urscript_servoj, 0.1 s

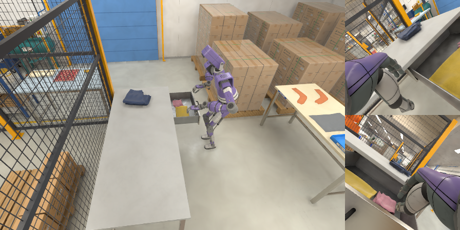R joints -20 72 -42 130 -82 -62 122, 246 -244 823, 55 5 -83, 83 8 55, 10, tips 15 34 124, 21 59 125, 4 59 125, -12 57 122. L joints 9 78 -23 134 10 -34 59, 392 234 883, 24 -9 -97, -90 34 -26, 70, tips 14 -5 124, 21 -89 125, 4 -89 125, -13 -90 122. Torso joints 457. Base. Camera 806 1741 2262, -9 -73 -68, -99 12 1
servoj([-0.3481, 1.2504, -0.7355, 2.2681, -1.4301, -1.0749, 2.1241]) # right
rq_move(228) # right
set_thumb([0.015, 0.034, 0.124]) # right
set_index([0.021, 0.059, 0.125]) # right
set_middle([0.004, 0.059, 0.125]) # right
set_ring([-0.012, 0.057, 0.122]) # right
servoj([0.1590, 1.3588, -0.4031, 2.3380, 0.1700, -0.5900, 1.0258]) # left
rq_move(70) # left
set_thumb([0.014, -0.005, 0.124]) # left
set_index([0.021, -0.089, 0.125]) # left
set_middle([0.004, -0.089, 0.125]) # left
set_ring([-0.013, -0.090, 0.122]) # left
set_torso([0.457])
set_base([0.000, 0.000, 0.0000])

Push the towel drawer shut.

servoj([-0.3741, 1.1473, -0.8026, 2.1479, -1.6260, -1.1482, 2.2130]) # right
rq_move(242) # right
set_thumb([0.015, 0.036, 0.124]) # right
set_index([0.021, 0.056, 0.125]) # right
set_middle([0.004, 0.056, 0.125]) # right
servoj([0.1605, 1.3576, -0.4044, 2.3376, 0.1707, -0.5912, 1.0240]) # left
set_thumb([0.015, -0.005, 0.124]) # left
set_index([0.021, -0.088, 0.125]) # left
set_middle([0.004, -0.090, 0.125]) # left
